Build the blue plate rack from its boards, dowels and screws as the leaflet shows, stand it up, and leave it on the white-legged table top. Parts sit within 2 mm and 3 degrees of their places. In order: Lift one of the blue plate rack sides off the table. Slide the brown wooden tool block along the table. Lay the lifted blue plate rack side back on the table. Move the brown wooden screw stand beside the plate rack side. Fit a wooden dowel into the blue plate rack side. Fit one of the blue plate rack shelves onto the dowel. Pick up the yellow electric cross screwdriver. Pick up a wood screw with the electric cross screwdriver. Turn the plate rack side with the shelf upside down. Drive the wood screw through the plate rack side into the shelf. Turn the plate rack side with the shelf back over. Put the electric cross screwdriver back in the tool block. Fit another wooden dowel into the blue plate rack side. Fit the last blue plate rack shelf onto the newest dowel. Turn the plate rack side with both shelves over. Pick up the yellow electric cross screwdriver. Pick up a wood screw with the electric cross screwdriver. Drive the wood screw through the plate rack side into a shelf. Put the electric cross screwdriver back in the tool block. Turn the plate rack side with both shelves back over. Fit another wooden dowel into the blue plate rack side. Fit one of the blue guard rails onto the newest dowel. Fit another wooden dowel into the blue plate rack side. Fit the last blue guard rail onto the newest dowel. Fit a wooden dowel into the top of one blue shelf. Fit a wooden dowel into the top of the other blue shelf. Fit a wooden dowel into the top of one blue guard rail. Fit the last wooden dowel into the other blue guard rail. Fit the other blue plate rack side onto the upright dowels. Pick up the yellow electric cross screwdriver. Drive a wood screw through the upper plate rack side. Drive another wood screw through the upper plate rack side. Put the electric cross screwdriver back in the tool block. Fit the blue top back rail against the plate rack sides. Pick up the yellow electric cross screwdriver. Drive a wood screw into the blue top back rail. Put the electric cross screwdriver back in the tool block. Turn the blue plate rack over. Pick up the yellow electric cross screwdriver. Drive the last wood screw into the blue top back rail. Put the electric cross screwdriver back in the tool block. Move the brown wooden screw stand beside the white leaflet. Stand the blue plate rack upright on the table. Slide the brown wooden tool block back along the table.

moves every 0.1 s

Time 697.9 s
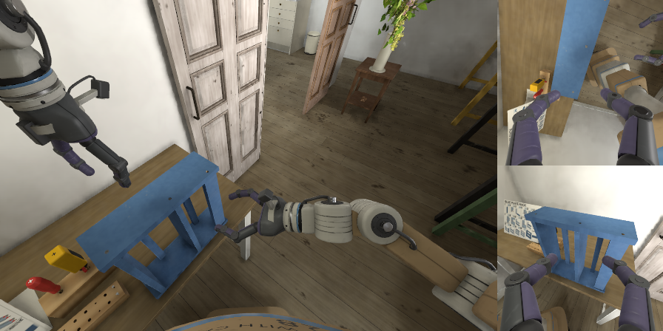C548 R489610310411537528530500595070t500456646i500543646e598600264 L438569306500600500595500468063t500540646i500460647e394496275

hold
hold
hold
hold
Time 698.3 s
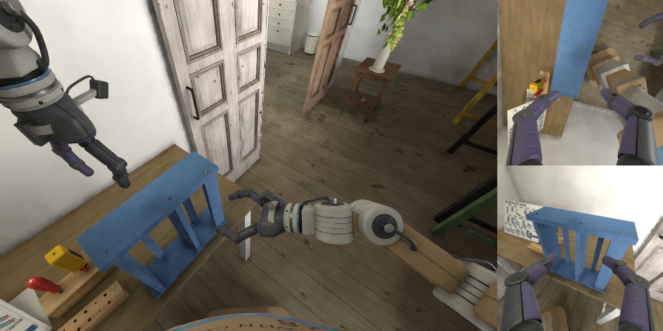C548 R489610310411536528530500595070t500456646i500543646e598600264 L438569306500600500595500468063t500540646i500460647e394496276

hold
L499501498500498500500
L490510497500488500500e493501495
L478520496500476500500e486500488
